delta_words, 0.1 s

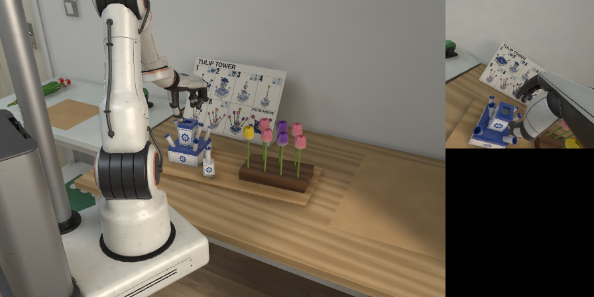R -136 637 1425, 7 97 24, 54 -24 81, 65, tips 21 24 176, 34 110 178, 9 111 178, -14 57 93, -30 56 84. Base. Camera 850, -1 49 87, 100 2 0

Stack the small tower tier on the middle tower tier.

R right 11 up 1 near 19 cw 9 tipleft 3 close 5t500503500i500497500m500498500r500500501l500500500 B500500500
